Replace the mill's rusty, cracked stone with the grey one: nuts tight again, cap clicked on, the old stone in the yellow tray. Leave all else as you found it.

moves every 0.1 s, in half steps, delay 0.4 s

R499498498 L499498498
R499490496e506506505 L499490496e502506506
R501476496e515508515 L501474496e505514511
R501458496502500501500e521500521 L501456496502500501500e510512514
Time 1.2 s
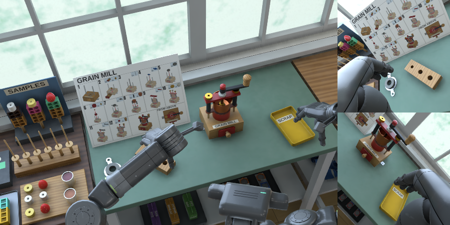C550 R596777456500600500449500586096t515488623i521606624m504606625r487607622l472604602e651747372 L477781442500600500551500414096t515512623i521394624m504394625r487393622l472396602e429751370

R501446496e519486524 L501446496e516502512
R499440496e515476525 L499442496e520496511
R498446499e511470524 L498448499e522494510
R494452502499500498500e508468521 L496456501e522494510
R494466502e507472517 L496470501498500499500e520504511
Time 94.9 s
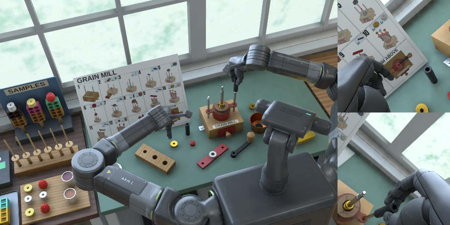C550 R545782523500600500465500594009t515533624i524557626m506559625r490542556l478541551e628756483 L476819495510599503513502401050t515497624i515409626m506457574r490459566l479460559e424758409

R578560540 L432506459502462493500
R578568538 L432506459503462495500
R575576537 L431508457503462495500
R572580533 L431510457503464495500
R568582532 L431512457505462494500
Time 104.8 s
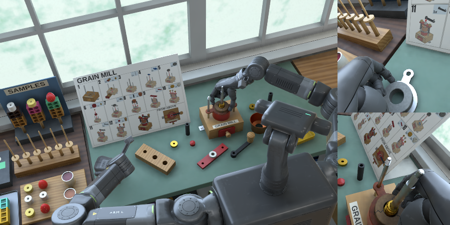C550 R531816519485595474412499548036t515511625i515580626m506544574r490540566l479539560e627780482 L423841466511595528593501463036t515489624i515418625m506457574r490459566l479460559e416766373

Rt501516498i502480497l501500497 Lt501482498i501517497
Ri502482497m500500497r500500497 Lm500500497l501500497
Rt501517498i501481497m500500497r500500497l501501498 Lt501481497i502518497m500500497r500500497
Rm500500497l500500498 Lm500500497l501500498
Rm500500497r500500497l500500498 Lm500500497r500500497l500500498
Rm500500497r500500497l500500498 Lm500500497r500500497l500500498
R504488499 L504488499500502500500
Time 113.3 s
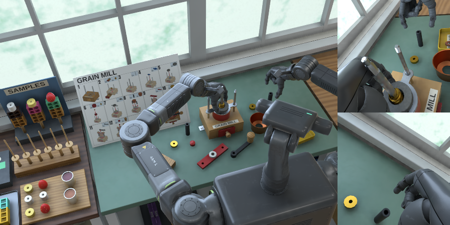C550 R585822543481598493465500594046t515505624i515588625m506544574r490540566l479539560e658774467 L532816520525596486448501414033t516487624i515422625m506455562r490458556l478458551e456768445

hold
R499498496
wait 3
Rt500505500i500494500
Rt500511500i500489500
Rt500511500i500488500
Rt500510500i500488500
Rt500509500i500495500
Rt500498500i500499500
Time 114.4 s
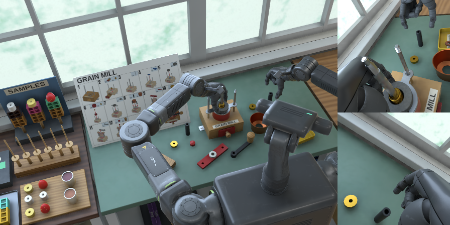C550 R585822543481598493465500594039t515509624i515583625m506544574r490540566l479539560e658774467 L532816519525596486448501414033t516487624i515422625m506455562r490458556l478458551e456768445

Rt501503499i501494499l500500499 Lt501481497
Rt500501500i500498500l501500500
Rt500504500i500497500
Rt500510499i501492499m500500498r500500498l500500499
Rt500501500i500499500m500500501r499500500l499500500
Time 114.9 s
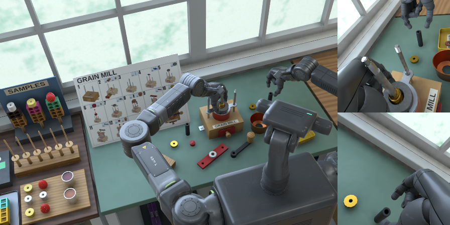C550 R585822543481598493465500594025t515518624i515573625m506544574r490540566l479539560e658774467 L532816519525596486448501414033t516487624i515422625m506455562r490458556l478458551e456768445

Ri500502500m500500501r500500501l500500501
Rt500497501l500500501
hold
hold
R499510498t500506500i500496500 L499500496500498500500t500491499i501509499
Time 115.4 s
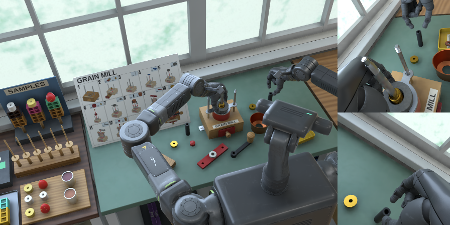C550 R585822543481598493465500594018t515524624i516569625m506544574r490540566l478539559e658774467 L532816519525596486448501414033t515487624i515421625m506455562r490458556l478458551e456768445

R499522498t500507499 Lt500501500i500501500
R499532498t500507499 Li500499500
R499530498t500505500i500496500 Lt500502500i500498500
R499522498i500496500 Lt500502500i500498500
R499512498t500503500i500496500 L499496498t500503500i500498500
Rt500504500i500496500 L499482498t500508500i500493500m500501504r500500503l500501503e503484503
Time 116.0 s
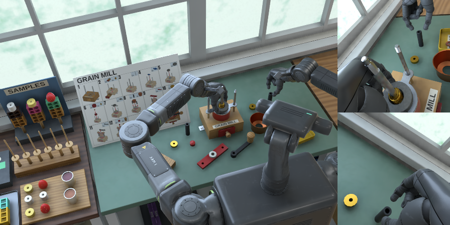C550 R585825543481598493465500594013t515528624i516568625m506544574r490540566l478539560e658776467 L532816519526596486449501414035t515488624i515421625m506455562r490458556l478458551e456768445

Rt500504500i500496500 L499462496m500502507r500501504
Rt500504500i500496500 L499434496t500504500m500501508r500502507l501502506
Rt500502499i500497499 L499416498t500500499m500500506l500501504
Rt500507498i501493498m500500498r500500498l501500498 L498402499t500499500m500500505r500500504l500500502
Rt501511496i502489496m500500497r500500497 L499402498t500499500r500500502l500500502
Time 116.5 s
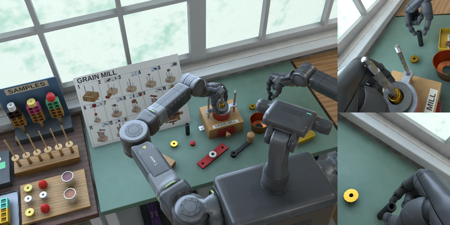C550 R585830543481598493465500594005t515533624i516563625m506544574r490540566l478539560e657777467 L532815519525596486449500414043t515494624i515415625m506456565r490458557l478459552e456765445

Rt501512496m500500497l501501497 L497408497m500500502r500500502e509452502
Rt501512496i501488496m500500497r500500497 L492420494501498502500e506452498
Rm500500497r500500497l501500497 L476444488501496502500r500500502l500500502
Rm500500497r500500497l500500498 L458470483501492502500
Rm500500497r500500497l500500498 L433504476501490502500
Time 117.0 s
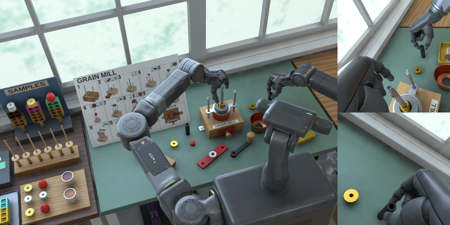C550 R585829543481598493465500594003t515534624i516561625m506544572r490540564l479539558e657777467 L532793519525596486449501414046t515495624i515412625m506457574r490459564l478460557e456754445

Rm500500497r500500497l500500498 L416530468501488504500l501500500
L410556464501486504500e430522445
Rm500500497r500501498l500501498 L413570467501484504500e436522444
L423584470501484504500
L432592474502484506500
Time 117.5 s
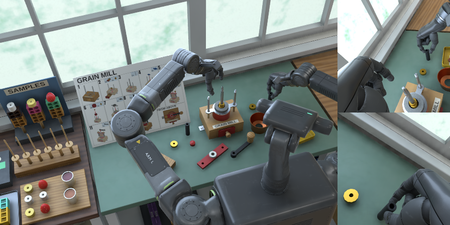C550 R585829543481598493465500594003t515535624i515561625m506544568r491540560l479540554e657777467 L522785516524596488454500411046t515495624i515412625m506457574r490459566l478460560e447752439

Rm500501498r499501499l500501499 L445598476502484506500
L458596483501486504500
L474582489501490502500
Rr500501499l500501499 L488560493501492502500e496518495
L496530495
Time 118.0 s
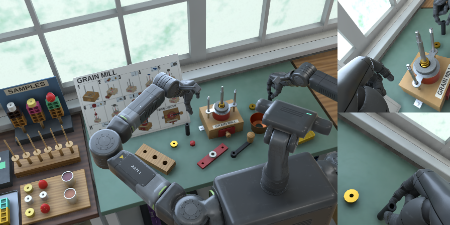C550 R585829543481598493465500594003t515535624i515561625m507544565r491541558l479541552e657777467 L502806509522597493467500405046t515495624i515412625m506457574r490459566l479460559e434759426

L499508496501498502500
L501498498
hold
hold
hold
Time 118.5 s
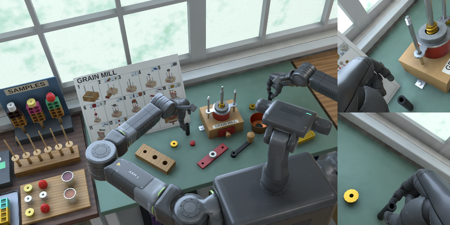C550 R585829543481598493465500594004t515535624i515561625m507545563r490542556l478542551e657777467 L497822507520598495475500403046t515495624i515412625m506457574r490459566l479460559e432764424

R499482496 Lt500497500i500503500
R497466497 Lt500491500i500509500
R488442493 Lt500488500i500512500
R477428486 Lt500489500i500512500
R463412480e491468513 Lt500490500i500505500
R453408474e486466517 Lt500498500i500505500
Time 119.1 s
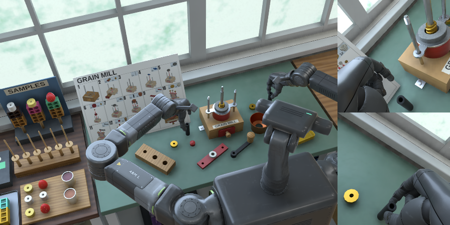C550 R585828543481598493465500594004t515535624i515561625m507545563r490542556l478542551e658776467 L497822507520598494475500403043t515494624i515413625m506457574r490459566l479460559e433764425

R443406469e479466521 Lt500498500
R439410468 Lt500502500i500501500
R436412466 Lt500495499i500505499m500500499r500500499
R434416465 Lt500499500i500501500m500500501r500501500
R433420463 Lt500498500i500503500m500500501
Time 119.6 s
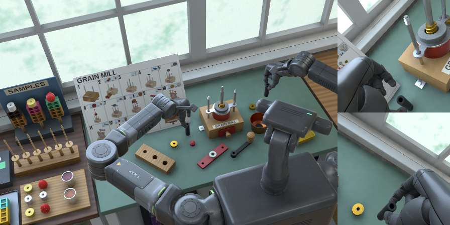C550 R577808539481598493465500594003t515535624i515561625m507545563r490542556l478542551e655769470 L497822507520598494475500403024t515480624i515426625m506457574r490459566l479460559e433764425

R429420462 Lt500494499i500506499m500500499r500500498l500500499
R428428460e446464528 Lt500499500i500501500m500499500r500499500l500501500
R428440460e448460523 Li500498500
R441462467e454474520 Lm500500501r500500501l500500501
R455484475e465490514 L499498498
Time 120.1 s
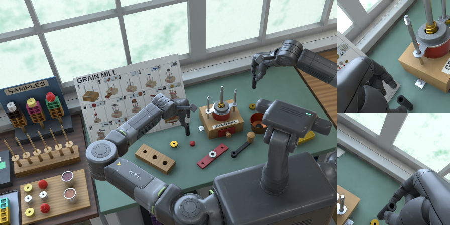C550 R561787531481598493465500594003t515535624i515561625m507545563r490542556l478542551e645761477 L497822507520598494475500403020t515478624i515430625m506457574r490460566l479461559e433764425

R473510485e483502507
R487520491e496506501
R498520494e500508500
Re502506499
hold
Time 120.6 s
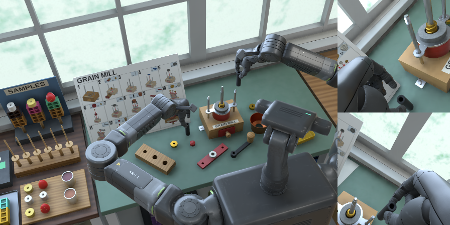C550 R546778523481598493465500594003t515535624i515561625m507545563r490542556l478542551e635756481 L497822507520598494475500403020t515477624i515429625m506456574r490460566l479461560e432764425

hold
hold
hold
hold
R502498499 L502498499
